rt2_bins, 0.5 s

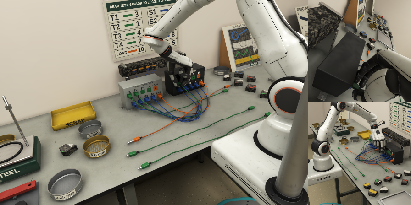R 623 31 89, 5 1 -100, -10 -100 -1, 12, tips 19 49 177, 33 82 178, 9 83 178, -14 59 83, -31 58 76. Base. Camera -234 552 539, 80 -34 -49, -44 -90 -9

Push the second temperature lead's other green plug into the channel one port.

0 128 128 128 128 128 128 255 130 140 124 127 122 126 128 123 126 128 129 125 129 128 125 128 128 128
